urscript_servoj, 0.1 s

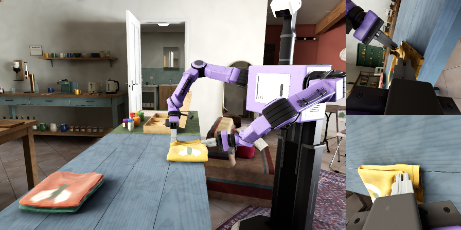R joints 113 50 40 100 -53 -40 68, 551 -204 844, 20 36 -91, -44 -80 -41, 3. L joints 76 4 52 108 -51 90 -172, 416 -127 839, 78 -60 -19, -23 2 -97, 4. Torso joints 734. Base. Camera 1021 829 1197, -40 -90 -19, -91 41 0
servoj([1.9782, 0.8796, 0.7010, 1.7490, -0.9242, -0.6939, 1.1869]) # right
rq_move(248) # right
servoj([1.3223, 0.0768, 0.9077, 1.8845, -0.8921, 1.5658, -3.0015]) # left
rq_move(243) # left
set_torso([0.734])
set_base([0.000, 0.000, 0.0000])

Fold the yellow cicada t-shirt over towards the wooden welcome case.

servoj([1.9732, 0.8909, 0.6959, 1.7516, -0.9330, -0.6865, 1.1778]) # right
rq_move(245) # right
servoj([1.3478, 0.0354, 0.8780, 1.8721, -0.8719, 1.5906, -3.0275]) # left
set_base([0.000, 0.000, -0.0001])
